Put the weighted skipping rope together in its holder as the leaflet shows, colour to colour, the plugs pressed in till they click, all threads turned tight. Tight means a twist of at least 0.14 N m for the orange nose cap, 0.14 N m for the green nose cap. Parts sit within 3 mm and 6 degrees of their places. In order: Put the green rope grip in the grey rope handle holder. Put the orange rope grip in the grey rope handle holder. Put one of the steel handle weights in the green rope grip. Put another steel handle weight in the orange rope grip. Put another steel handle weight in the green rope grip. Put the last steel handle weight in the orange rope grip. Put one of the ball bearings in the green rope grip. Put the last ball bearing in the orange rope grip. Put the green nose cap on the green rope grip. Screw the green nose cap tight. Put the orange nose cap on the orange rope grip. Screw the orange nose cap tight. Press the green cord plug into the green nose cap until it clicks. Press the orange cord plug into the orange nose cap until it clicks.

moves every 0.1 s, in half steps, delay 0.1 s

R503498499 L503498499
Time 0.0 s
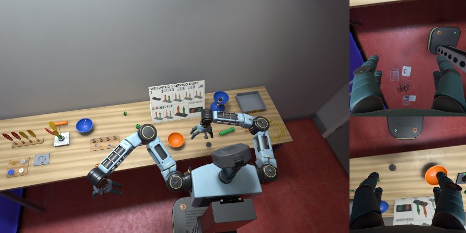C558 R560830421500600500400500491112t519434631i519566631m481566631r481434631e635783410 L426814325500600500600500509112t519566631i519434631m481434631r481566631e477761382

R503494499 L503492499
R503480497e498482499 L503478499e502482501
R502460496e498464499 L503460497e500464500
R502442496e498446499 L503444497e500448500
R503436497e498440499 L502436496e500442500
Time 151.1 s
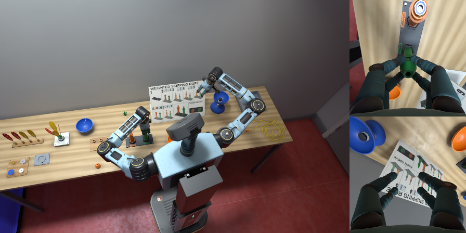C558 R564809494481596519431500428042t519471631i519529631m481529631r481471631e630772434 L465854439500600500471500596007t519512630i519488630m481489630r481512630e421805377

L499502497502638501500i500502500m500501500r500498499
L500500496502642501500i500503499m500503499r500497499
L500502496499644502500i500503499m500502499r500497499
L499502497499646502500t499500500i500502500m500501500r500498500
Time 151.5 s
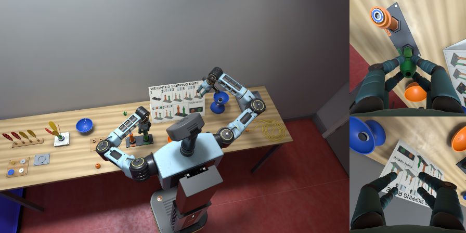C558 R564809494481596519431500428042t519471631i519529631m481529631r481471631e630772434 L465854439500600501537499593009t519512630i519488630m481488630r481513630e419802377

L499502497499646502500i500501500r500499500
L499500497500646500500t499501500m500499500
L500502496500646500500i500501500r500499500
L500502496500646500500m500499500
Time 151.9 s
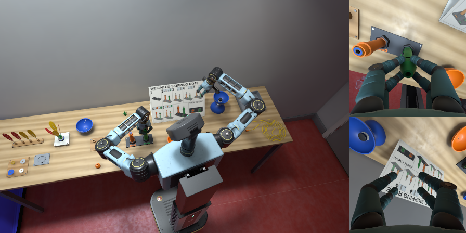C558 R564809494481596519431500428042t519471631i519529631m481529631r481471631e630772434 L465854439500600500591500541009t519513630i519487630m481487630r481513630e419799378

L499502497500646500500
L499500497500646500500t499499500i500503499m500502500r500497499
L499502497500646500500
L499502497500646500500m500503499
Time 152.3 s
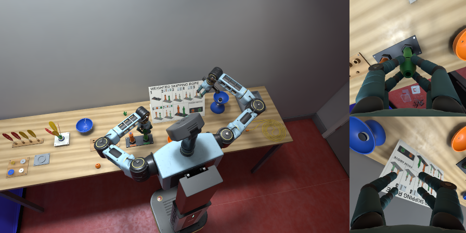C558 R564809494481596519431500428042t519471631i519529631m481529631r481471631e630772434 L465854439500600500591500458009t519513630i519487630m481487630r481513630e418795379

L499502497500646500500i500502499m500502499r500498499
L499500497500646500500m500501500r500499500
L499500497500646500500t500501500i500501500
L499502497502646501500m500499500
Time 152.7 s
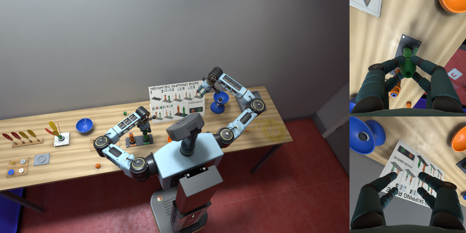C558 R564809494481596519431500428042t519471631i519529631m481529631r481471631e630772434 L465854439500600500545500411009t519513630i519487630m481487630r481513630e417794379

L499502497502642501500r500499500
L500502496502612501500i500501500r500500499
L499500497500570500500t499499500i500503499m500502500r500498499
Lt499497499i500505498m500504498r500496498
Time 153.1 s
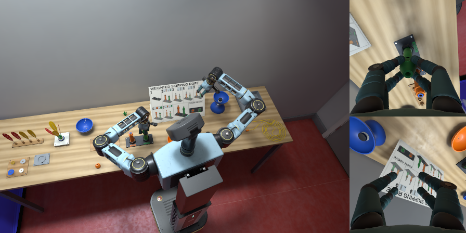C558 R564809494481596519431500428042t519471631i519529631m481529631r481471631e630772434 L465854439500600501474501404010t519513630i519487631m481487630r481513630e417792379

L499500497t499496499i500508497m500507498r500493498
Li500507498m500506498r500494498
Lt500497499i500506498
Lt500498499i500505498m500504498r500495498
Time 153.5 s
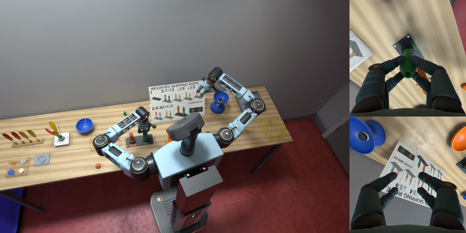C558 R564809494481596519431500428042t519471631i519529631m481529631r481471631e630772434 L465854439500600501460501408009t519513630i519488630m481488630r481513630e417791379

L501500498500496500500t500500499i500502499m500502499r500498499
L499500497500490500500t499505500i500496500m500496500r500504500
L501500498500476500500t499508501i500491501m500491501r500508501
L500500500500462500500t499508501i500490501m500490501r500509501
L500500500500428500500t500506501i500491501m500491501r500508501
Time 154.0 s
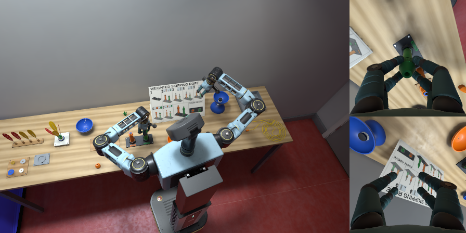C558 R564809494481596519431500428042t519471631i519529631m481529631r481471631e630772434 L465854439500600500469500405022t518519631i519482631m481482630r481518631e417791380

L498500499500390500500r500504501
L498500499500358500500t500501500i500499500m500498500
L499500497501342498500
L499498497501334498500m500501500
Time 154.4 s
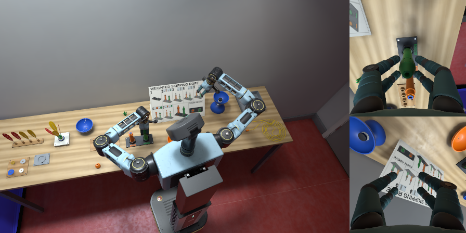C558 R564809494481596519431500428042t519471631i519529631m481529631r481471631e630772434 L465854440500600500531500405029t518522631i519477631m481477631r481522631e418793379

L499500497501332498500
L499498497500330500500
L499500497500330500500
L499500497500330500500
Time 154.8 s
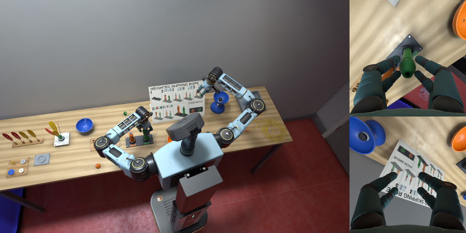C558 R564809494481596519431500428042t519471631i519529631m481529631r481471631e630772434 L465854440500600500589500454028t518522631i519478631m481478631r481522631e418795379

L499500497501332498500
L499500497501332498500
L499498497500332500500
L499498497500330500500
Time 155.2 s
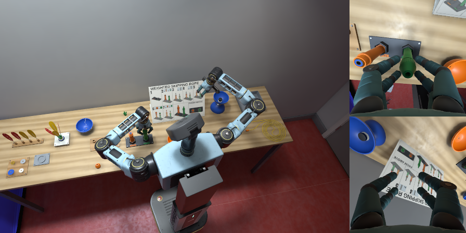C558 R564809494481596519431500428042t519471631i519529631m481529631r481471631e630772434 L465855440500600500592499539028t518522631i519478631m481478631r481522631e418798378

L499498497500330500500
L501500498500330500500
L501500498501330498500
L501500498501330498500
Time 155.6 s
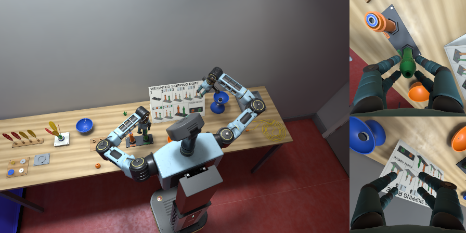C558 R564809494481596519431500428042t519471631i519529631m481529631r481471631e630772434 L465854440500600500516500599028t518522631i519478631m481478631r481522631e420803377

L499500497501332498500
L499500497500332500500
L499500497498332499500
L499498497499330497500
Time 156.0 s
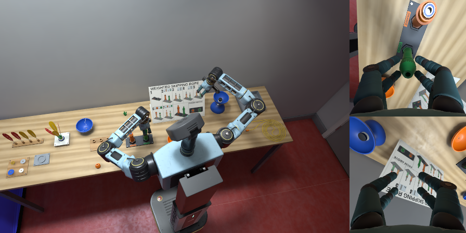C558 R564809494481596519431500428042t519471631i519529631m481529631r481471631e630772434 L465854440500600501443499582028t518522631i519478631m481478631r481522631e421806377

L499498497501330498500
L500500496501330498500
L499500497500334500500
L499500497500370500500
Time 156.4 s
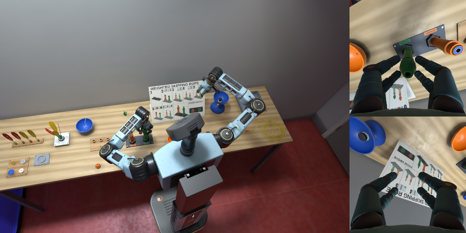C558 R564809494481596519431500428042t519471631i519529631m481529631r481471631e630772434 L465854440500600501400500507028t518522631i519478631m481478631r481522631e423810376

L499500497500418500500
L499498497500462500500
hold
hold
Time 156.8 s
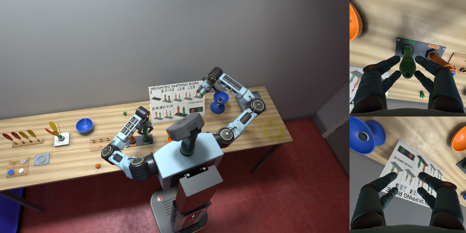C558 R564809494481596519431500428042t519471631i519529631m481529631r481471631e630772434 L465854440500600500407500462028t518522631i519478631m481478631r481522631e425813375

hold
L499500497500504500500t500497500i500504500m500503500r500495499
L499500497500508500500t500495500i500505500m500504500r500494499
L499500497500510500500i500505500m500504500r500494500
L499500497500512500500t500495500i500505500m500504500r500495500
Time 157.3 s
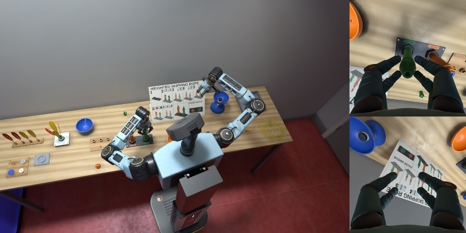C558 R564809494481596519431500428042t519471631i519529631m481529631r481471631e630772434 L465854440500600500407500464022t518519631i519481631m481480631r481519631e425813375

L499500497500514500500m500504500
L499500497500520500500t500498499i500503499r500497499
L499498497500536500500t500492497i500513495m500512496r500487495
L499498497500556500500t500487494i500521490m500520491r500478490
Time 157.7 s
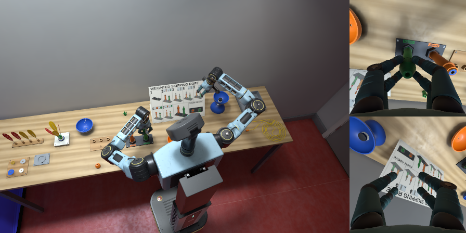C558 R564809494481596519431500428042t519471631i519529631m481529631r481471631e630772434 L465855440500600500405500470015t518515631i519484631m481484631r481516631e425813375

L499498497500592500500t500485494i500524488m500523489r500476488
L501498498500622500500t500489495i500520490m500519491r500479490
L501498498502646501500t500490496i500518492m500516492r500482491
L500498496502656501500t499492497i500515493m500513494r500485493
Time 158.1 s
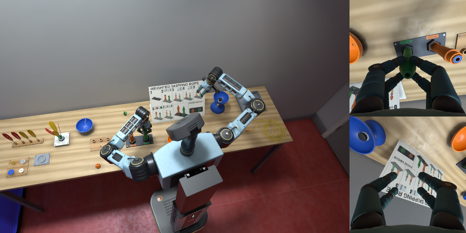C558 R564809495481597518431500428042t519471631i519529631m481529631r481471631e630772434 L465855440500600500400500509006t519511629i519489629m481489629r481511630e424810376

L499498497500660500500t499494498i500513495m500510496r500487495
L499498497500662500500t499495499i500511496m500509497r500489496
L499498497500664500500t499496498i500510496m500507497r500490496
L499498497502664501500t499497499i500508497m500505498r500492497
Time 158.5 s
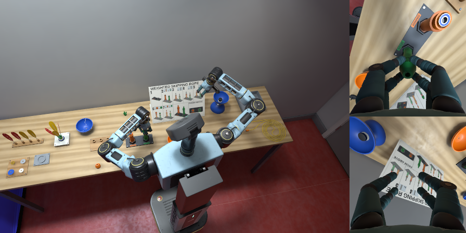C558 R564809494481596519431500428042t519471631i519529631m481529631r481471631e630772434 L465855440500600500439500579007t519511629i519488630m481489630r481512630e421806377

L499498497502664501500t499498500i500505499m500503499r500494498
L499498497502664501500t499499500i500504499m500502499r500496498
L499498497499662502500t500499500i500503499m500501500r500497499
L499498497499662502500t499500500i500503499m501500500r500498499
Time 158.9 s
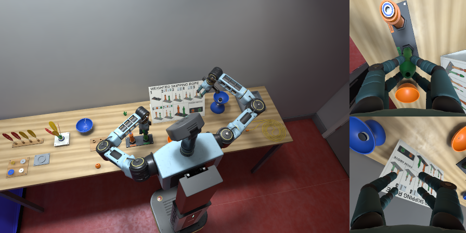C558 R564809494481596519431500428042t519471631i519529631m481529631r481471631e630772434 L465855440500600501520499598009t519512630i519487631m481487630r481512630e420802377

L499500497499662502500t500501500i500502499m500499500r500498499
L499498497500664500500i500501499r500499499
L500498496500664500500m500499500r500499500
L499498497500664500500
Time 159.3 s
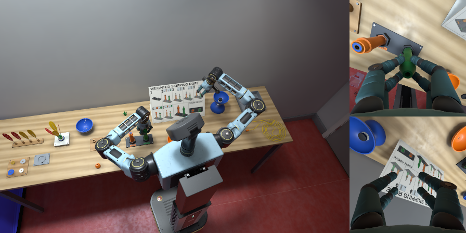C558 R564809494481596519431500428042t519471631i519529631m481529631r481471631e630772434 L465855440500600500592500540011t519513630i519486630m481486630r481513630e419798379

L499500497500664500500t499498499i501506498m501503499r501494498
L499500497500664500500t499496499i501509497m501506498r501491497
L499500497500664500500m500507497
L499498497500662500500t500496499
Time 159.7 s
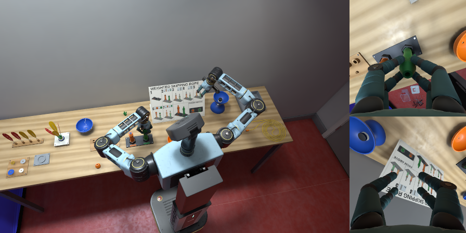C558 R564809494481596519431500428042t519471631i519529631m481529631r481471631e630772434 L465855440500600500594500467010t519512630i519487630m481487630r481513630e418796379

L499498497500662500500t500497499i500506498m500505498r500494498
L499498497500662500500t500498499i500504498m500503499r500496498
L499498497500664500500t500499500i500503499m500501500r500497499
L499498497500656500500t499500500i500502499r500498499
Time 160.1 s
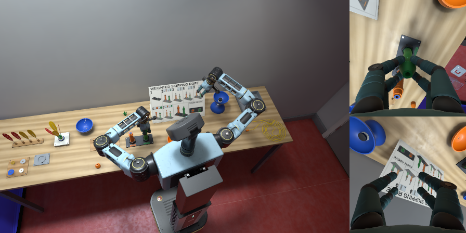C558 R564809494481597519431500428042t519471631i519529631m481529631r481471631e630772434 L465855440500600500527500404009t519512630i519487630m481487630r481513630e417792380

L499498497500616500500m500501500
L499498497500570500500t499500500i500502500m500501500r500498500
Lm500499500r500499500
Lt500501500i500501500
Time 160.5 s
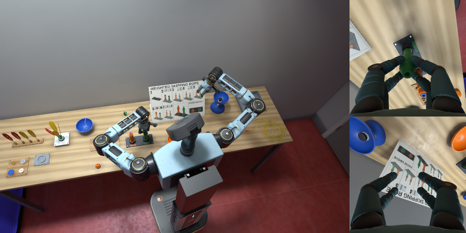C558 R564809494481596519431500428042t519471631i519529631m481529631r481471631e630772434 L465855440500600500470500404010t519513630i519486630m481486630r481513631e417791380

hold
hold
L499500497500494500500r500499500
L499500497500486500500i500501500r500499500
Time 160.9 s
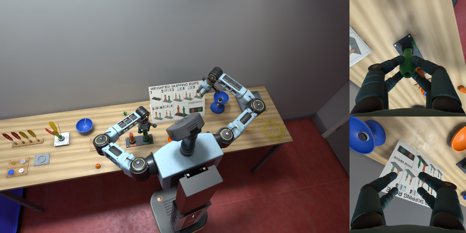C558 R564809494481596519431500428042t519471631i519529631m481529631r481471631e630772434 L465855440500600500466500406012t519514630i519486631m481485630r481513631e417791380

L499500497500462500500t500501500i500499500m500499500r500501500
L499500497500434500500t500503500i500496500m500497500r500504500
L501500498501398498500t500505500i500494500m500494500r500506500
L501500498501368498500t500508500i500492500m500492500r500509500
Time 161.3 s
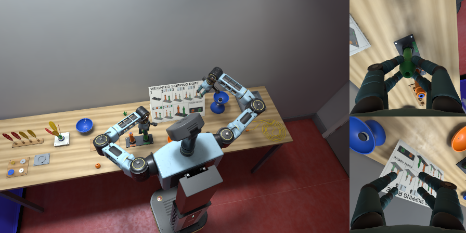C558 R564809494481596519431500428042t519471631i519529631m481529631r481471631e630772434 L465855440500600500493500400017t519516630i519483631m481483631r481516631e417792380

L500500496501348498500m500495501
L500498496500338500500r500504500
L499498497500334500500i500499500
L499498497500334500500t500500501
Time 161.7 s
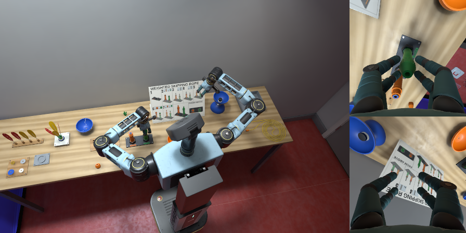C558 R564809494481596519431500428042t519471631i519529631m481529631r481471631e630772434 L465855440500600500568500426029t519522630i519478631m481478631r481522631e418794379

L499498497500334500500
L499500497500332500500
L499500497500332500500
L499500497501332498500
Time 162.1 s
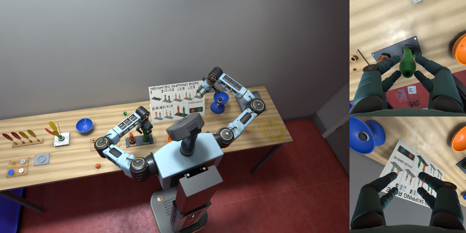C558 R564809494481596519431500428042t519471631i519529631m481529631r481471631e630772434 L465855440500600500600500494029t519522631i519478631m481478631r481522631e418796379

L499500497501332498500
L499498497500332500500
L499500497500332500500
L501498498500334500500
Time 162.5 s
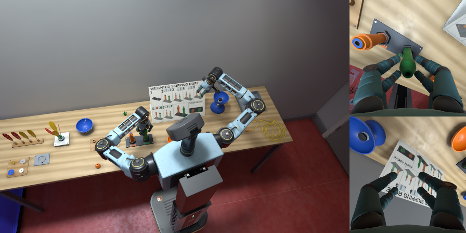C558 R564809494481596519431500428042t519471631i519529631m481529631r481471631e630772434 L465855440500600500560500580028t519522631i519478631m481478631r481522631e419800378

L501500498500334500500
L502500496501334498500
L499500497500332500500
L500500496501332498500
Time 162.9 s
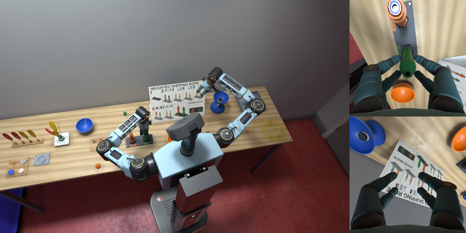C558 R564809494481596519431500428042t519471631i519529631m481529631r481471631e630772434 L465855440500600501488499599028t519522631i519478631m481478631r481522631e420803377

L499498497500332500500
L499498497501332498500
L499498497499332497500
L499500497499332497500
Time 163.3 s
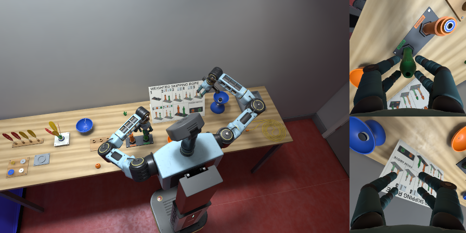C558 R564809494481596519431500428042t519471631i519529631m481529631r481471631e630772434 L465855440500600501416500554028t519522631i519478631m481478631r481522631e422807376

L499500497499332497500
L499500497500340500500e524536496
L499500497500382500500
L499500497500430500500
